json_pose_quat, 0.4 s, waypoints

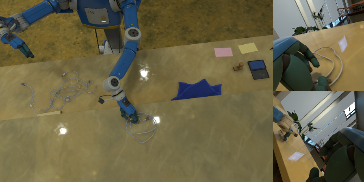R 643 -168 481, 37 39 -84, 45 72 53, 17, tips 17 24 107, 17 70 108, 6 43 74. L 867 310 264, 48 9 -88, -43 -84 -32, 14, tips 18 -24 107, 18 -64 108, 7 -43 73. Base. Camera 1065 407 1226, -36 -7 -93, -9 100 -5
{"right": {"position": [0.643, -0.168, 0.481], "rotation": [0.126, 0.280, 0.918, 0.251], "gripper": 0.017, "thumb": [0.017, 0.024, 0.107], "index": [0.017, 0.070, 0.108], "middle": [0.006, 0.043, 0.074]}, "left": {"position": [0.867, 0.310, 0.264], "rotation": [0.111, -0.933, 0.260, -0.224], "gripper": 0.014, "thumb": [0.018, -0.024, 0.107], "index": [0.018, -0.064, 0.108], "middle": [0.007, -0.043, 0.073]}, "base": [0.000, 0.000, 0.000]}

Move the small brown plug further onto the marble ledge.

{"right": {"position": [0.642, -0.167, 0.481], "rotation": [0.127, 0.280, 0.918, 0.251], "index": [0.017, 0.070, 0.107], "middle": [0.007, 0.043, 0.074]}, "left": {"position": [0.854, 0.322, 0.307], "rotation": [0.107, -0.925, 0.301, -0.206], "gripper": 0.009, "thumb": [0.018, -0.030, 0.106]}}
